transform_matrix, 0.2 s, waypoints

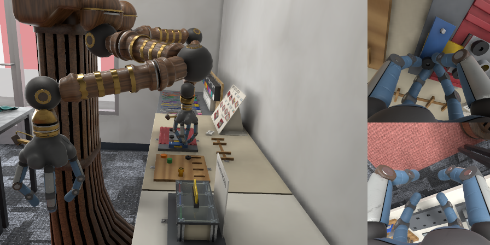R 47 -720 196, 0 0 -100, 94 34 0, 60, tips 0 -40 179, 40 0 179, 0 40 179, -40 0 179. L 441 150 54, 1 1 -100, -93 38 0, 20, tips 0 22 179, 21 -12 178, -10 -18 178, -18 9 177. Base. Camera 349 -1459 644, 5 96 -29, 100 -3 5
right matrix: -0.343 0.939 0.002 0.047 0.939 0.343 0.002 -0.720 0.001 0.002 -1.000 0.196; gripper: 0.060; thumb: 0.000 -0.040 0.179; index: 0.040 0.000 0.179; middle: 0.000 0.040 0.179; ring: -0.040 0.000 0.179
left matrix: -0.379 -0.925 0.006 0.441 -0.925 0.379 0.011 0.150 -0.013 -0.002 -1.000 0.054; gripper: 0.020; thumb: 0.000 0.022 0.179; index: 0.021 -0.012 0.178; middle: -0.010 -0.018 0.178; ring: -0.018 0.009 0.177
base: 0.000 0.000 0.000

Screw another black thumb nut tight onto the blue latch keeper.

right matrix: -0.343 0.939 0.002 0.048 0.939 0.343 0.000 -0.721 -0.001 0.001 -1.000 0.199; gripper: 0.061; thumb: 0.000 -0.039 0.179
left matrix: -0.380 -0.925 0.006 0.440 -0.925 0.381 0.008 0.148 -0.009 -0.002 -1.000 0.055; gripper: 0.023; thumb: 0.000 0.024 0.178; index: 0.024 -0.011 0.178; middle: -0.008 -0.020 0.177; ring: -0.020 0.007 0.176
